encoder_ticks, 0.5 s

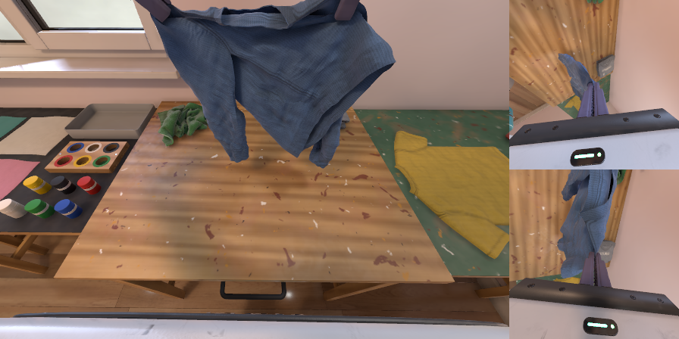R joints 151 24 -119 85 -58 80 -40, 518 -131 1247, 47 0 -88, 88 1 47, 3. L joints 95 42 -42 90 98 -97 -44, 517 152 1247, 39 -57 -73, 88 1 47, 3. Torso joints 342. Base. Camera 147 1 1306, 63 1 -77, 1 -100 0
3768,2318,692,3012,1385,2960,1593,3,3128,2522,1565,3075,3160,939,1544,3,342,0,0,2048

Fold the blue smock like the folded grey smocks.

3714,2386,712,3023,1420,2920,1557,0,3134,2505,1558,3061,3150,942,1543,5,342,0,0,2048
